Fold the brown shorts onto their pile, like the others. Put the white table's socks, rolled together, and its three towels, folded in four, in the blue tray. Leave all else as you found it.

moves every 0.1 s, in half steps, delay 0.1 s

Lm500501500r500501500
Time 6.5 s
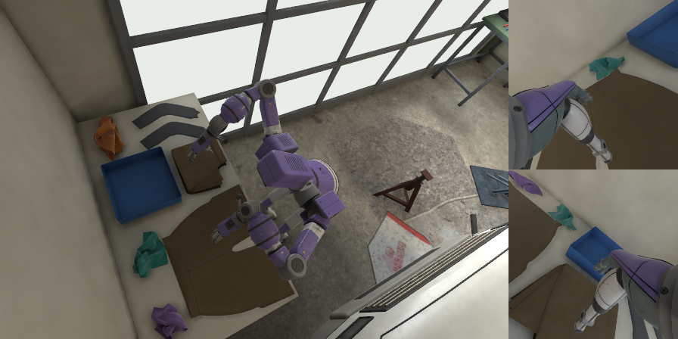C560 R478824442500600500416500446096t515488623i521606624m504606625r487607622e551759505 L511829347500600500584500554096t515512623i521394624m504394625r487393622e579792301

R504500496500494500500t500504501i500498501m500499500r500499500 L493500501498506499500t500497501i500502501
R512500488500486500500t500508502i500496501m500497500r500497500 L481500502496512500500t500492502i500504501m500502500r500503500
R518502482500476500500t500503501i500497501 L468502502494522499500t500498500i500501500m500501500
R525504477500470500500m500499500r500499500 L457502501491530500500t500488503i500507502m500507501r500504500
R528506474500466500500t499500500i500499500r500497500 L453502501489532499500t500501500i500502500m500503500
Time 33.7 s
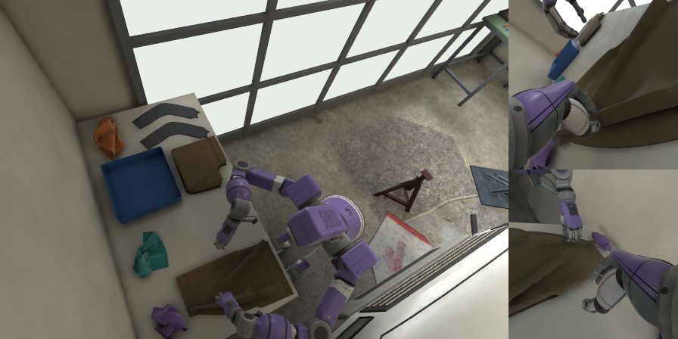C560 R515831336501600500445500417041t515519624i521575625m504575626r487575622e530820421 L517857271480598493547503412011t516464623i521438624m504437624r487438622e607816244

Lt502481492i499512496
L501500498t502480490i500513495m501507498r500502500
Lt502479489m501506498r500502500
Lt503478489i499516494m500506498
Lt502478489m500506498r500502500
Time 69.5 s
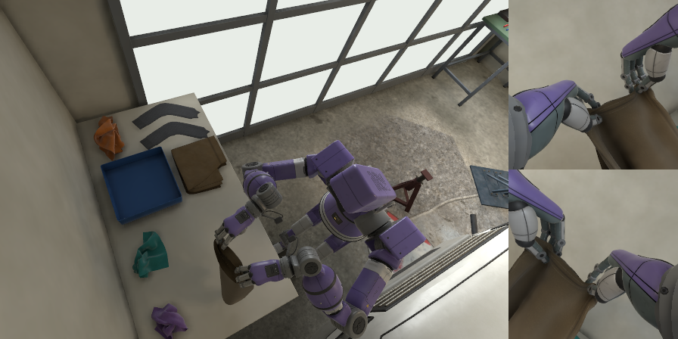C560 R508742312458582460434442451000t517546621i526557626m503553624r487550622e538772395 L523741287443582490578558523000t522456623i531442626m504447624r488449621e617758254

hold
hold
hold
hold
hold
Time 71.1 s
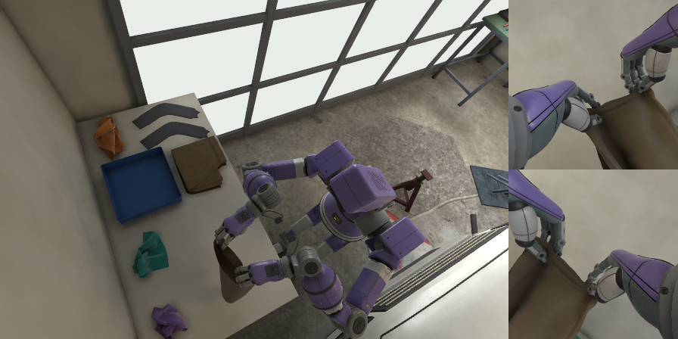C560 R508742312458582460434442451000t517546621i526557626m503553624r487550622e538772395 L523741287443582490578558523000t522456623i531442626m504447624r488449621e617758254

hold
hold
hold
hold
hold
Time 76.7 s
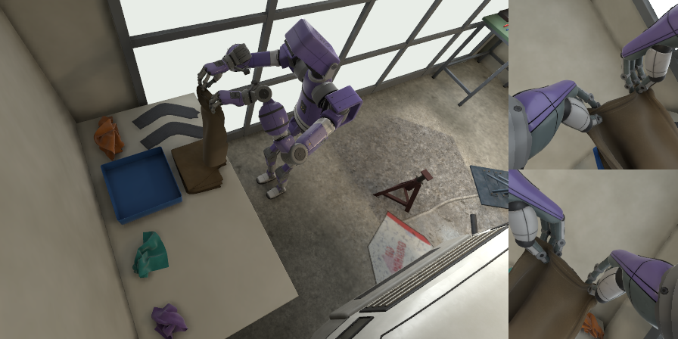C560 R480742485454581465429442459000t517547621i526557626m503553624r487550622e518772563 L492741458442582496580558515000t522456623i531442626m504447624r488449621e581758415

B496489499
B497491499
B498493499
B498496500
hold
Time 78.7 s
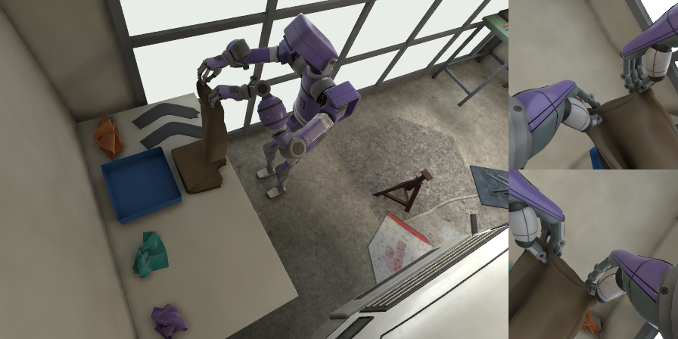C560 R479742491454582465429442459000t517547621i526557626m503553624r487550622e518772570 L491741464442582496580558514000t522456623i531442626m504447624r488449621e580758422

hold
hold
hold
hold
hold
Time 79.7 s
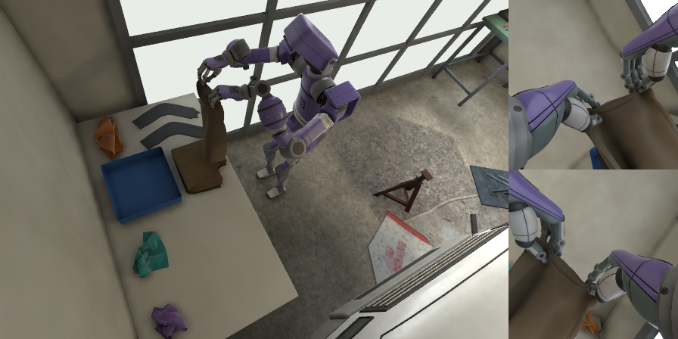C560 R479742491454582465429442459000t517547621i526557626m503553624r487550622e518772570 L491741464442582496580558514000t522456623i531442626m504447624r488449621e580758422

hold
hold
hold
hold
hold
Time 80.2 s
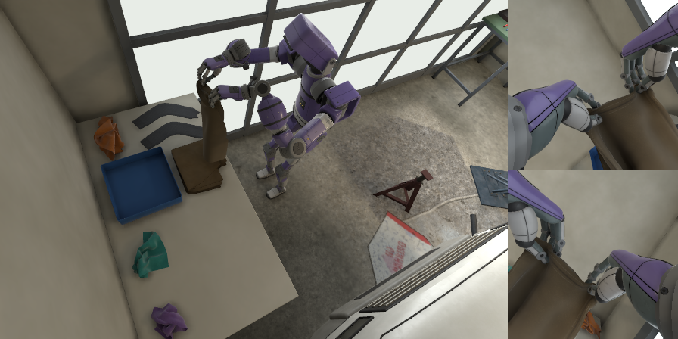C560 R479742491454582465429442459000t517547621i526557626m503553624r487550622e518772570 L491741464442582496580558514000t522456623i531442626m504447624r488449621e580758422

hold
hold
hold
R514500503501498498500 L516498504501498498500
R528500507502498496500 L533498510502498496500
R544498511504496496500 L551498514501496494500
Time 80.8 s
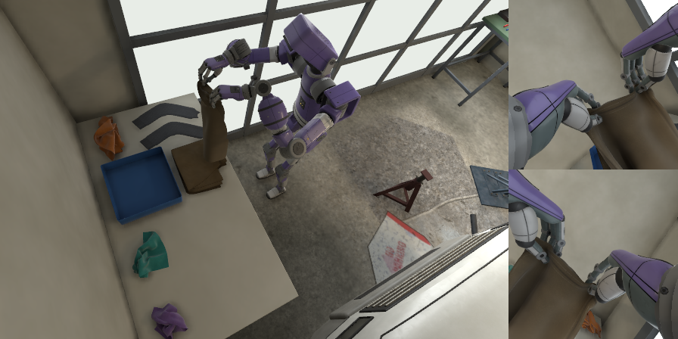C560 R481743492455582465429443458000t517547621i526557626m503553624r487550622e518772570 L493741465443582496581557515000t522456623i531442626m504447624r488449621e580758422

R552500512506494492500 L561500517503494490500
R556500514507492490500 L564500518503494490500
R557502515505492489500 L564502518502492487500
R558502518507492490500 L565504521503492486500
R556506519508492488500e496480513 L563506522503492486500e494478504
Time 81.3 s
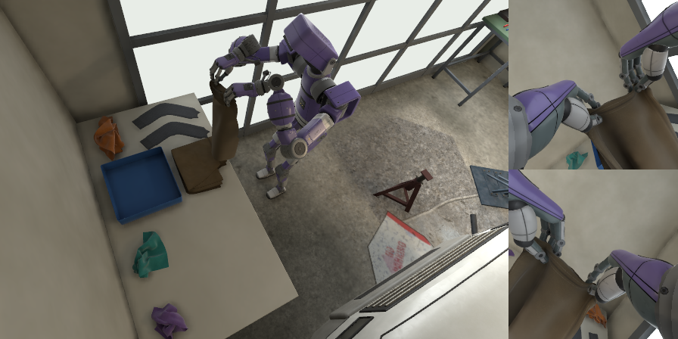C560 R495743495463587466428450452000t517546621i526557626m503553624r487550622e518771570 L509742469450586495584550521000t522456623i531442626m504447624r488449621e581756421

R551516519508494488500e495472533 L556518523503494486500e501470494
R548528521508496488500e498470548 L549530522503496486500e509462487
R538544519508498488500e504478555 L539544519504498487500e518470482
R530554515507498490500e509494549 L532552516504500488500e520478481
R522562511507500490500e513516533 L522560511504500488500e515502487
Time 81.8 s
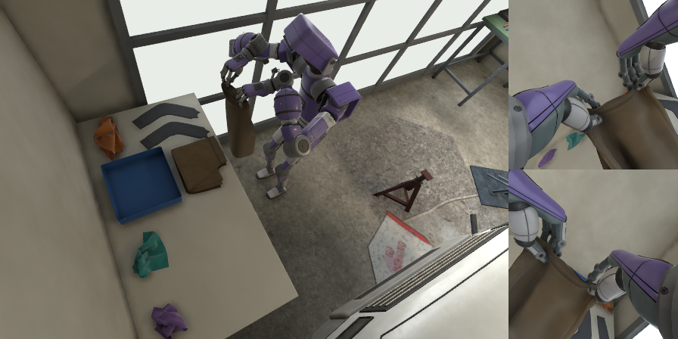C560 R507750500472592471426460446000t517546621i526557626m503553624r487550622e517765579 L522750475460591496588540526000t522456623i531443626m504447624r488449621e582750419

R514566507507500490500 L514564507504500488500e510522494
R507564504504500493500 L507564504502500492500e509532495
R504568502503500495500 L504568502501500494500
R502568501503500495500 L502566501503500495500
R502566501504500497500 L502564501503500495500
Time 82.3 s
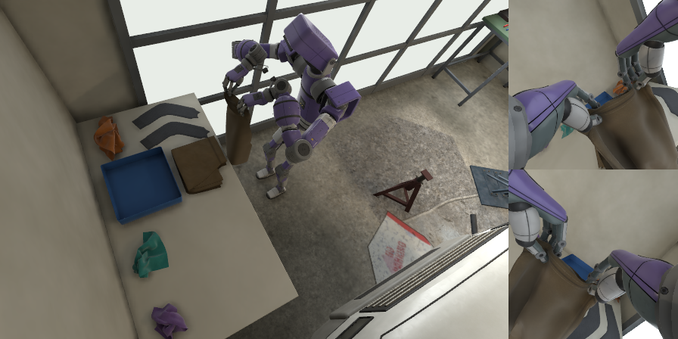C560 R510768502478594475423468444000t517547621i526557626m503553624r487550622e522772587 L525767476467594497591533527000t522456623i531443626m504447624r488449621e586755416

R503568499504500497500 L502568501
R502568501502500496500 L502568501500502496500
R500568500502500496500 L500566500500502496500
R500566500504500497500e528536516 L500566500502500496500e517530497
R500566500504500497500 L500566500502500496500
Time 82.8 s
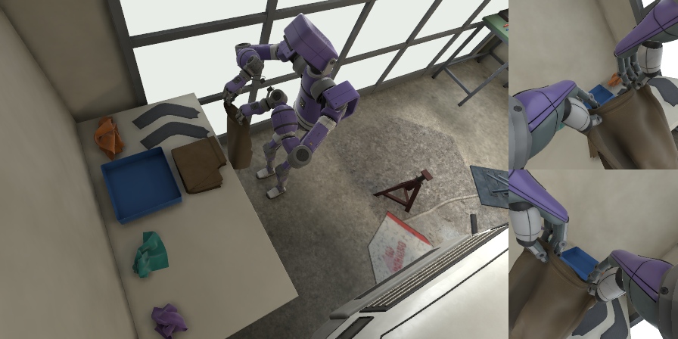C560 R510786502481596477423471444000t517547621i526557626m503553624r487550622e528781593 L525785476470596498592529526000t522456623i531443626m504447624r488449621e590766416

R500564500502500496500 L500562500502500496500
R500552500502500496500 L500550500502500496500
R499534502 L500534500
R500516500
L503504499
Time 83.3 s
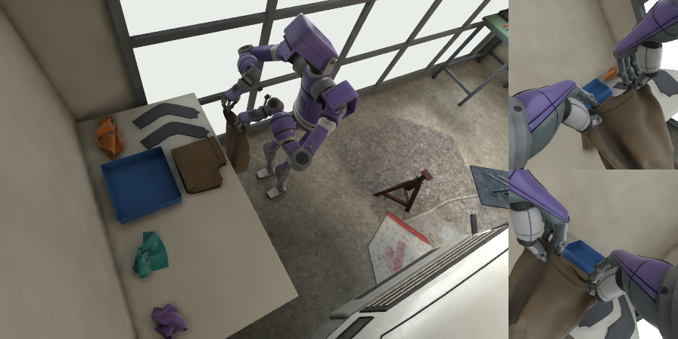C560 R510799502483596479422474443000t517547621i526557626m503553624r487550622e534788596 L525798476473596500593526527000t522456623i531443626m504447624r488449621e594773416

hold
L500500500
hold
hold
hold
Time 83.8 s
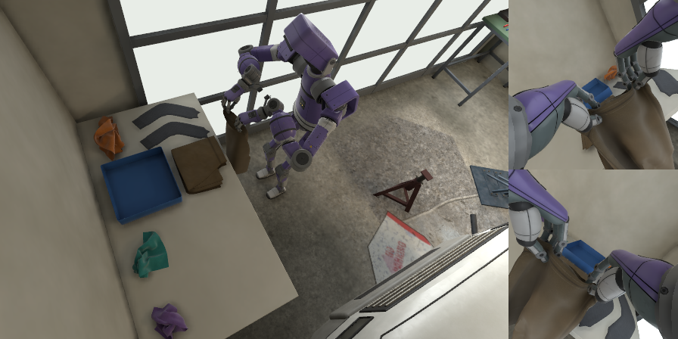C560 R510799502483596479422474443000t517547621i526557626m503553624r487550622e534788596 L525798476473596500593526527000t522456623i531443626m504447624r488449621e594773416

hold
hold
hold
hold
hold
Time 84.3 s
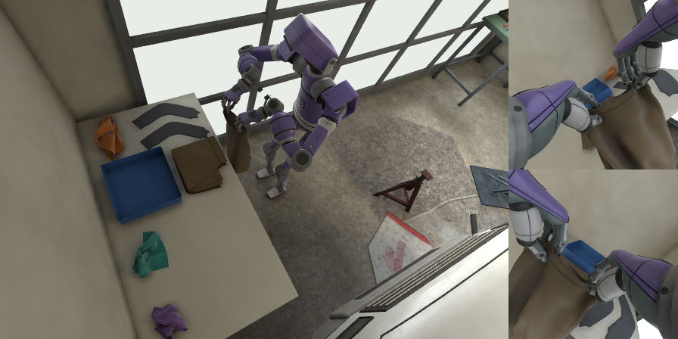C560 R510799502483596479422474443000t517547621i526557626m503553624r487550622e534788596 L525798476473596500593526527000t522456623i531443626m504447624r488449621e594773416

hold
hold
hold
hold
hold
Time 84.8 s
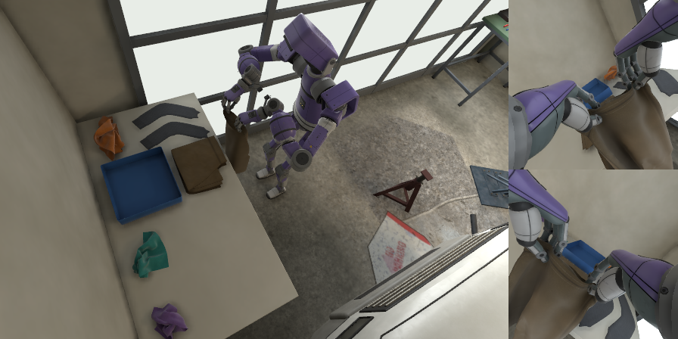C560 R510799502483596479422474443000t517547621i526557626m503553624r487550622e534788596 L525798476473596500593526527000t522456623i531443626m504447624r488449621e594773416

hold
hold
hold
hold
hold
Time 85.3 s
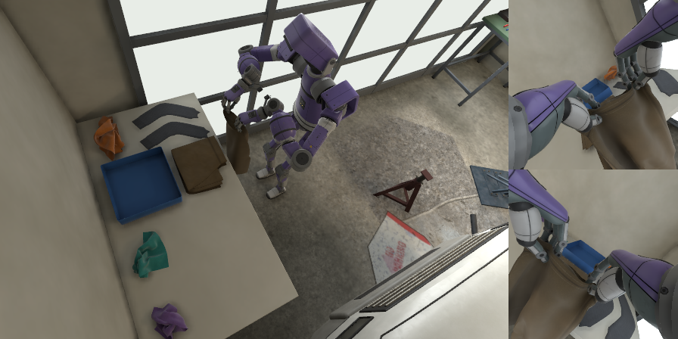C560 R510799502483596479422474443000t517547621i526557626m503553624r487550622e534788596 L525798476473596500593526527000t522456623i531443626m504447624r488449621e594773416

hold
hold
hold
hold
hold
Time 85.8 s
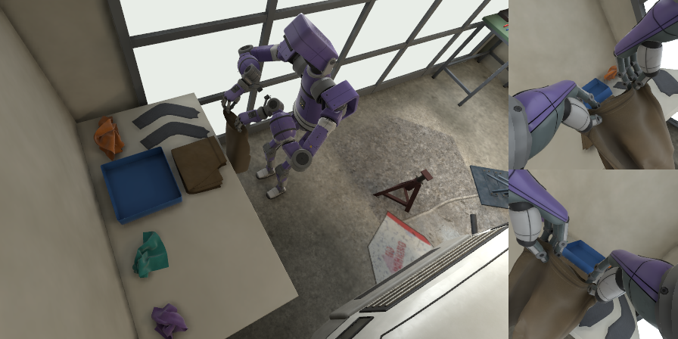C560 R510799502483596479422474443000t517547621i526557626m503553624r487550622e534788596 L525798476473596500593526527000t522456623i531443626m504447624r488449621e594773416

hold
hold
hold
hold
R489502495499500502500 L489500495
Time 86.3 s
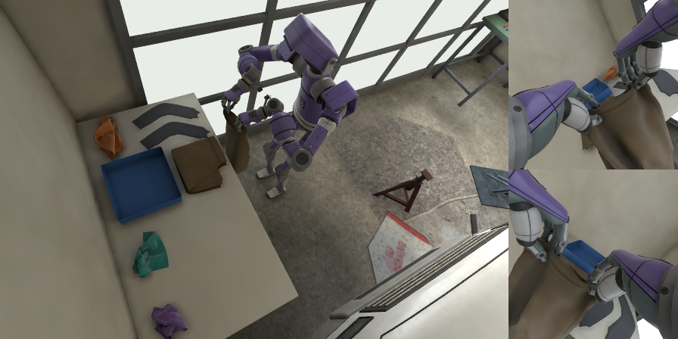C560 R510799502483596479422474443000t517547621i526557626m503553624r487550622e534788596 L525798476473596500593526527000t522456623i531443626m504447624r488449621e594773416

R478504489498500504500 L479502488498500504500
R467506481496500504500 L467504481497500505500
R461506479496500504500 L462506477497500505500e504494496
R458506477495500506500 L459506475498500508500e503494495
R458504477496500507500 L459506475498500508500
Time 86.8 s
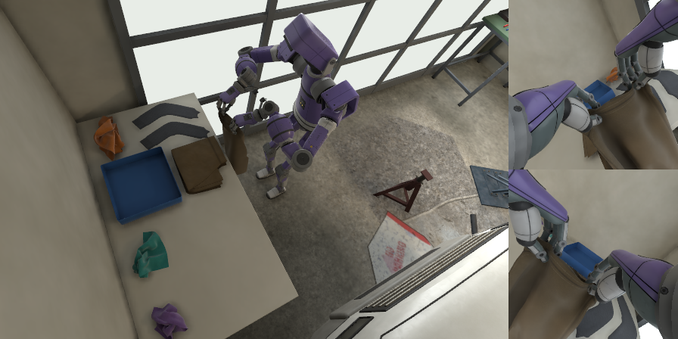C560 R503800498480595477423470444000t517546621i526557626m503553624r487550622e534789594 L518799472470595498592530527000t522456623i531443626m504447624r488449621e595773415

R458506477496500507500 L458508477498500508500
R458504477494500508500 L458502477498500508500
R458506477495500506500 L460504478498500508500
R458506477495500506500 L458504477498500508500
R458504477495500506500e493500483 L458504477498500508500
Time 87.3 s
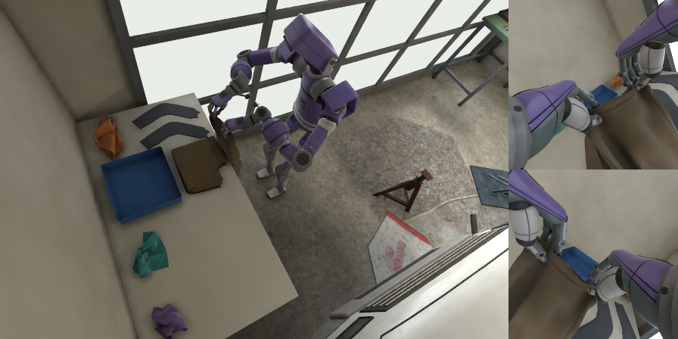C560 R492802492475593473425464445000t517547621i526557626m503553624r487550622e532791590 L507801466463593496589536526000t522456623i531443626m504447624r488449621e595774415

R457504479495500506500e493498483 L458504477498500508500
R457502479495500506500e495500479 L458502477496500507500
R458502477495500506500e495504478 L458502477496500507500
R458504477496502507500e495504478 L458502477498500508500
R456502476496502509500 L456502476498500508500
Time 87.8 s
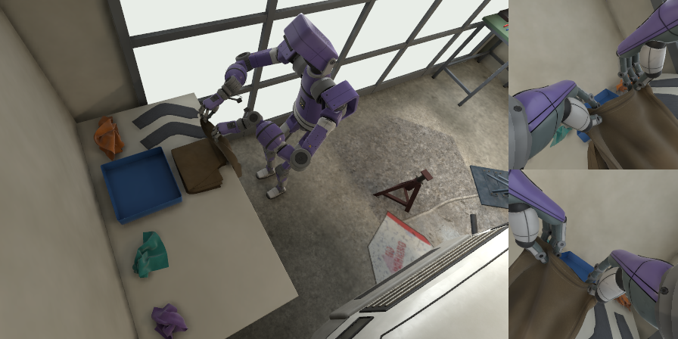C560 R480803486470590469427458446000t517547621i526557626m503553624r487550622e531791585 L495802460458590494587542525000t522456623i531443626m504447624r488449621e593774417

R455500478494500508500 L456498476498500508500
R457502479495500506500 L456500476497500510500e488496505
R457500479495500506500 L458498477497500510500e488496507
R458498477494500508500 L459498480498502508500
R457498479494500508500 L457498479498500508500
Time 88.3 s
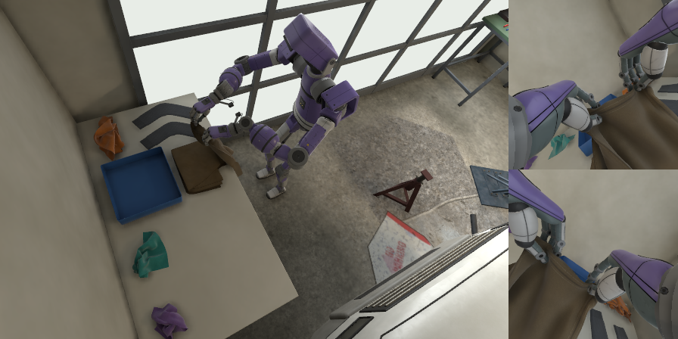C560 R467802479464586465430450449000t517547621i526557626m503553624r487550622e529791577 L482802453451587493584550524000t522456623i531443626m504447624r488449621e589774419

R459502480495500506500 L458502477497500510500
R456500481496500507500 L455500478497500510500
R457498479494500508500 L456498476497500510500
R455498478494500508500 L457496479498500508500
R457498479495500506500 L457500479498500508500e480496517
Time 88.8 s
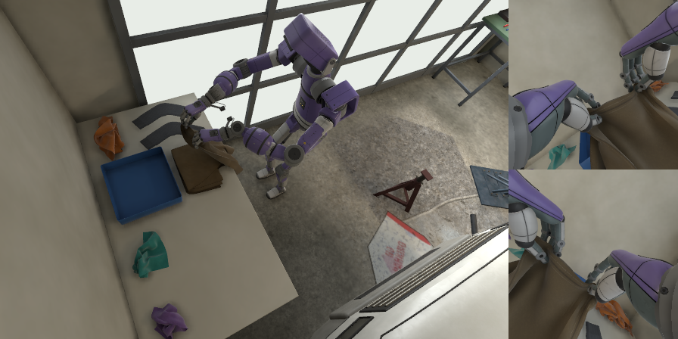C560 R457803474459583461433444451000t517547621i526557626m503553624r487550622e527791571 L472802448445583491580556523000t522456623i531443626m504446624r488449621e586775423

R456498481495502506500 L457498479497500510500
R456498481494502508500 L457498479497500510500
R457498479496500509500 L457496479498500508500
R459498480496500507500 L459496480498500508500
R466496483496500504500 L466496483498500508500
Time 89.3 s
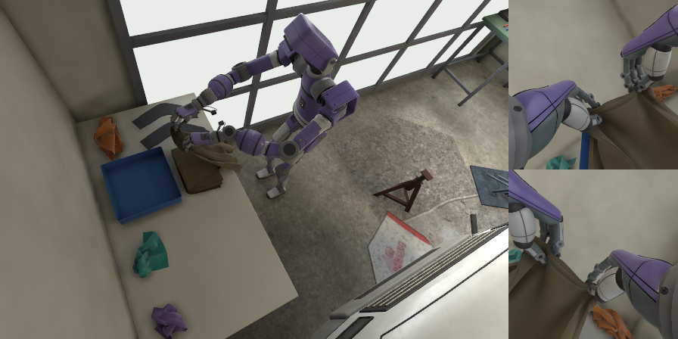C560 R445802468454578458437438453000t517547621i526557626m503553624r487550622e526788562 L460801442439579490576561522000t522455623i531443626m504446624r488449621e580775428

R478498491496500503500 L478498489
R488498496 L491498496
R498498499499500502500 L498498499499500502500
hold
R500500500
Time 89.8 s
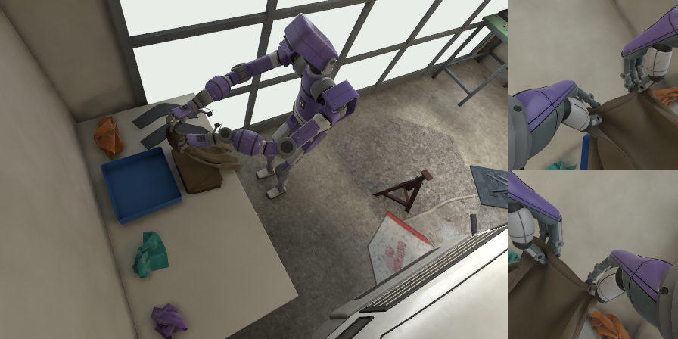C560 R441802466453577456438436455000t517547621i526557626m503553624r487550622e525786557 L456801440437577489574564521000t522455623i531443626m504446624r488449621e577775432

hold
hold
hold
hold
hold
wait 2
